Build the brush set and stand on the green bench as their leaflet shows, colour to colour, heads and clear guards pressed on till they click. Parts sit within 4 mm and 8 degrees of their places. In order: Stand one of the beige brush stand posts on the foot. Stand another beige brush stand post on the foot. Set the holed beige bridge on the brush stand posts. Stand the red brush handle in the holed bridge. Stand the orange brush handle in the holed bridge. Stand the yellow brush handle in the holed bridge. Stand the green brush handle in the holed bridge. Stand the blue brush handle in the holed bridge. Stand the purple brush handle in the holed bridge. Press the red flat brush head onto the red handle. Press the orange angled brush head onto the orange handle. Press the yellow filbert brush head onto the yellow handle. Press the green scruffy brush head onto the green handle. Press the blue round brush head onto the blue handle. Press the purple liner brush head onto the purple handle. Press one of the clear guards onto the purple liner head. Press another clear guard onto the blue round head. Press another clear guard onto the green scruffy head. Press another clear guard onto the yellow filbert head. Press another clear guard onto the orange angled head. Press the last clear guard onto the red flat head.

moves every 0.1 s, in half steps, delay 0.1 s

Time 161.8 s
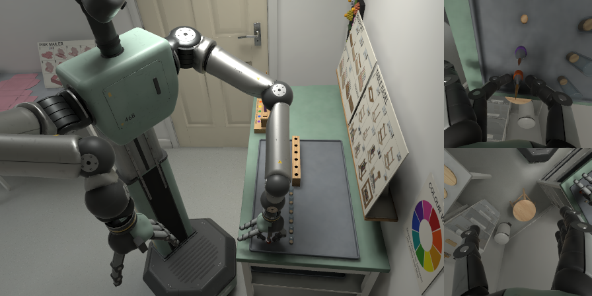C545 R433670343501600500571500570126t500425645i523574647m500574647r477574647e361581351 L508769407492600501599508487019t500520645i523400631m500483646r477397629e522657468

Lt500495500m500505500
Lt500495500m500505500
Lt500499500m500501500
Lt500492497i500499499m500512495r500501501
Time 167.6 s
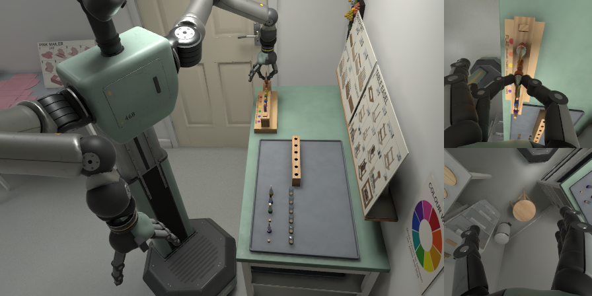C545 R434670344500600500571500570126t500425645i523574647m500574647r477574647e362581351 L524730605493600501599507487007t500514644i523419644m500489646r477422645e468617593

L498506500e502510500
L498514500502500500500e504512500
L498514500e510512499
L498512500e508506499
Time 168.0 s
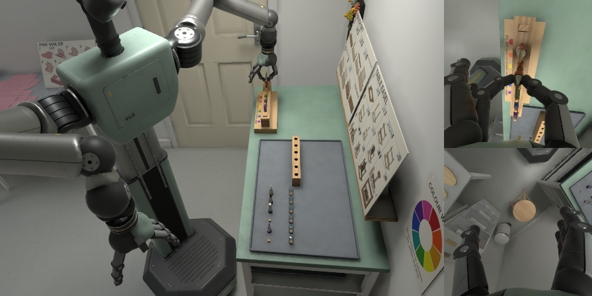C545 R434670344501600500571500570126t500425645i523574647m500574647r477574647e362581351 L524732605492600502599508487007t500514644i523419644m500489646r477422645e469619593

L498512500e508506499
L498512500500500500500e504510500
L496512500
L496516500
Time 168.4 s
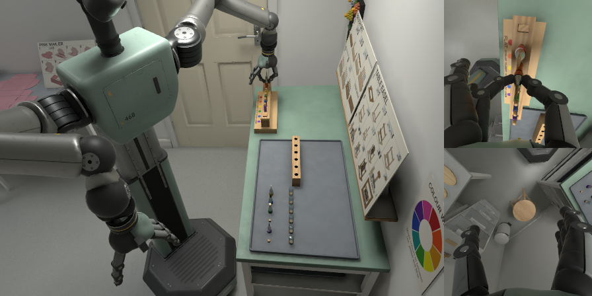C545 R434670343501600500571500570126t500425645i523574647m500574647r477574647e362582351 L524735605492600502599508487007t500513644i523419644m500489646r477422645e469621593

L498518500
L498518500
L498516502
hold
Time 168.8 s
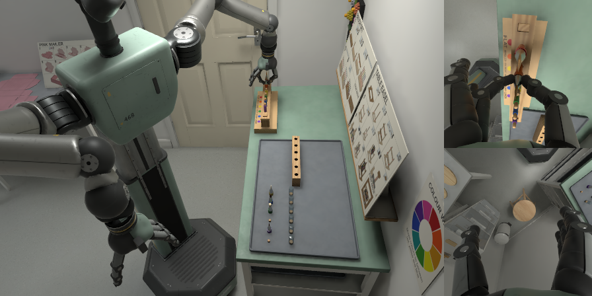C545 R433671343501600500571500570126t500425645i523574647m500574647r477574647e362581351 L524737605492600502599508487007t500513644i523419644m500488645r477422645e470622593

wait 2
L498508502t500490496m500517493
L498504502t500501500m500501500
L498502502m500500501
L498500502m500500499
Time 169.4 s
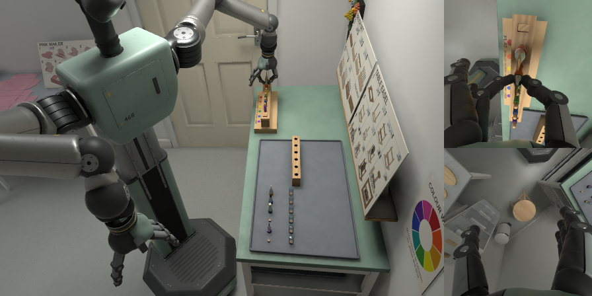C545 R434670343501600500571500570126t500425645i523574647m500574647r477574647e362582351 L524737605492600502599508487010t500514644i523419644m500487646r477422645e470621592

L496498500t500501500m500500499
L496494500m500500499
L496480500t500505500i500499499m500496500r500498499
L496464500t500511500i500489493m500490500r500487493
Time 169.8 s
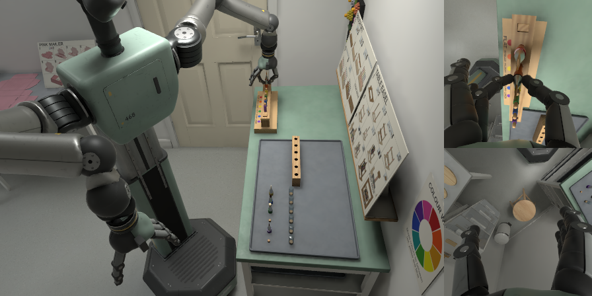C545 R434670344500600500571500570126t500425645i523574647m500574647r477574647e362582351 L524736605492600502599508487013t500516644i523419644m500485646r477422645e470620593

L496440498t500514501i500486492m500487501r500486492
L497424490t500514501i500485490m500487501r500486492e478468500
L495442467t500510501i500489492m500491501r500489492e476480502
L495472443i500493494r500490492
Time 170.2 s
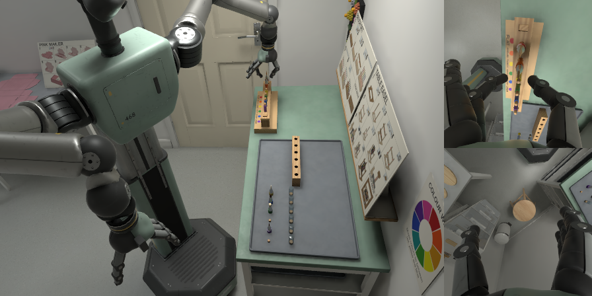C545 R434670344500600499571500570126t500425645i523574647m500574647r477574647e362581351 L524723603493600502599508487039t500529645i523404635m500472647r477407637e465614593

L495500421i500496496m500497500r500492494
L494516405i500498498
L495522397i500498498r500498498
L493522397e518522500
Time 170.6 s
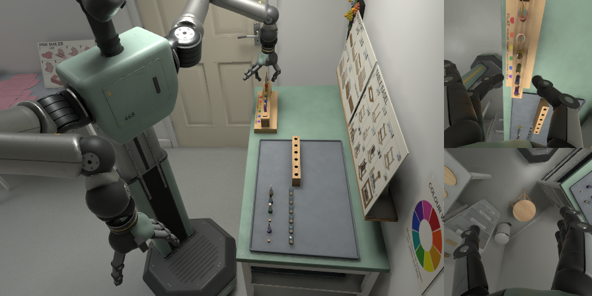C545 R434670344500600500571500570126t500425645i523574647m500574647r477574647e362581351 L523724585492600502599508487047t500533645i523401633m500468647r477399630e466615593

L491522399r500498498e524526498
L491520399498500500500r500496497e535522495
L493520399i500497498e545520492
L493522397r500498498e558522485
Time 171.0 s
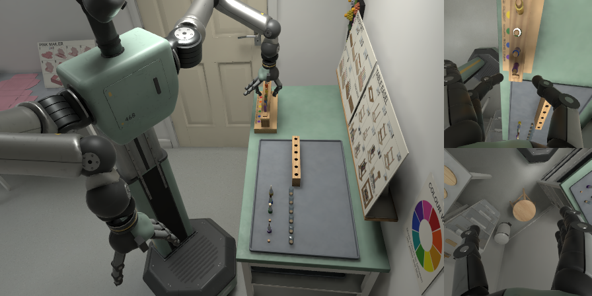C545 R434670344501600499571500570126t500425645i523574647m500574647r477574647e362581351 L522728563492600502599508487047t500533645i523402633m500468647r477398630e473620592

L493524397i500496496e564520481
L495522399i500497497e566524478
L493522397
L493520399
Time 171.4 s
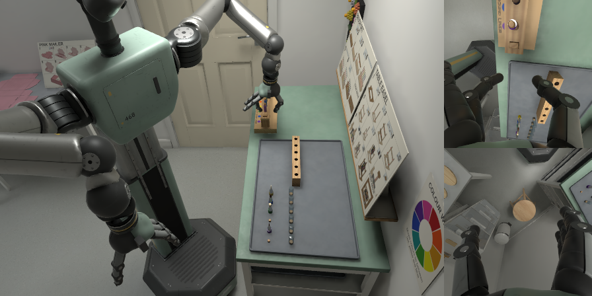C545 R434671344500600500571500570126t500425645i523574647m500574647r477574647e361582352 L521734540492600502599508487047t500533645i523398630m500468647r477397629e488626586

L491520401
L493522399498500500500
L493522399
L493522397
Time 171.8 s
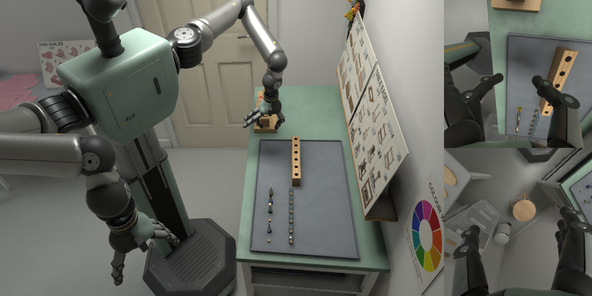C545 R434670344500600499571500570126t500425645i523574647m500574647r477574647e361582352 L519739518492600502599508487047t500533645i523398629m500468647r477397629e507630574

L493520397
L493520397
L491520399e573516400
L493522399e565514395
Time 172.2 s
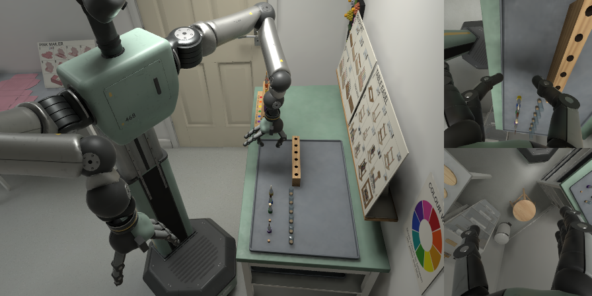C545 R434670344500600499571500570126t500425645i523574647m500574647r477574647e361582352 L518744495492600502599508487047t500533645i523398629m500468647r477397629e524635554

L495520399e553520396
L491522401e543524395
L492522403
L494524411498500500500
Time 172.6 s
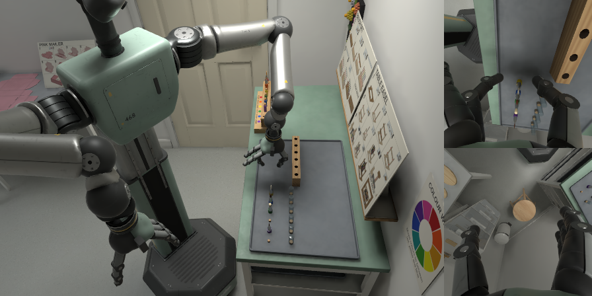C545 R434670343500600500571500570126t500425645i523574647m500574647r477574647e361582352 L517750473492600502599508487047t500533645i523398629m500468647r477397629e534639530

L494522435
L495518463
L497510488
L498502498
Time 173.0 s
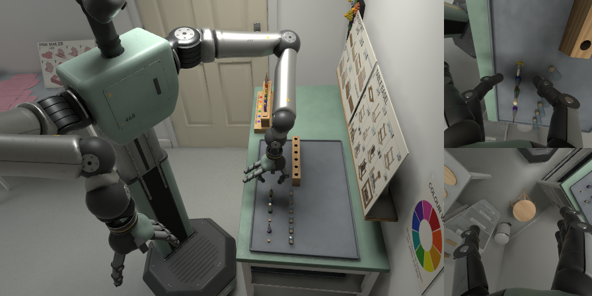C545 R434671343501600500571500570126t500425645i523574647m500574647r477574647e361581352 L516754460492600501599508487047t500533645i523398629m500468647r477397629e536643520

hold
hold
hold
hold
